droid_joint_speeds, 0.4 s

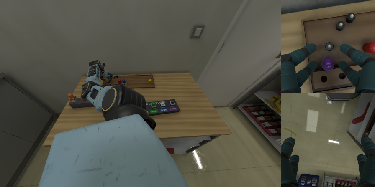R joints 128 50 -117 116 -67 83 149, 411 -181 274, 0 0 -100, 0 100 0, 112, tips 19 -66 131, 19 66 131, -19 66 131, -19 -66 131. L joints -47 43 88 48 59 -63 67, -36 843 64, 18 43 -88, 93 -38 0, 41, tips 19 28 131, 19 -29 131, -19 -28 131, -19 28 131. Torso joints 718. Base. Head 74 47. Camera 72 78 618, 18 65 -74, 96 -27 0

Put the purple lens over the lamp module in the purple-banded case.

[0.00, 0.00, 0.00, 0.00, 0.00, 0.00, 0.00, 0.00, 0.000, 0.000, 0.000, 0.000, 0.000, 0.000, 0.000, 0.000, 0.000, 0.000, 0.000, 0.000, 0.08, 0.02, -0.05, -0.13, 0.00, 0.08, -0.07, 0.64, 0.000, 0.000, 0.000, 0.000, 0.000, 0.000, 0.000, 0.000, 0.000, 0.000, 0.000, 0.000, 0.000, 0.000, 0.000, 0.000, 0.00, 0.00]
